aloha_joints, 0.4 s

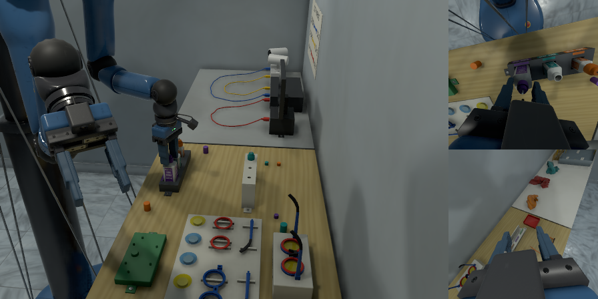R joints 52 3 142 -1 -91 0, 354 -572 444, 49 -65 -58, -80 -60 0, 54. L joints -35 -18 113 0 -95 -166, 277 75 108, 0 0 -100, 37 93 0, 40. Torso joints 831. Base. Camera 575 -1009 766, -10 86 -49, 99 11 0
[-0.619, -0.317, 1.980, 0.002, -1.665, -2.898, 0.43, 0.909, 0.052, 2.481, -0.013, -1.581, 0.006, 0.57, 0.831, 0.000, 0.000, 0.000]

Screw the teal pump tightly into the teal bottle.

[-0.576, -0.278, 2.115, 0.002, -1.835, -2.748, 0.44, 0.908, 0.053, 2.480, -0.014, -1.581, 0.007, 0.57, 0.831, 0.000, 0.000, 0.000]
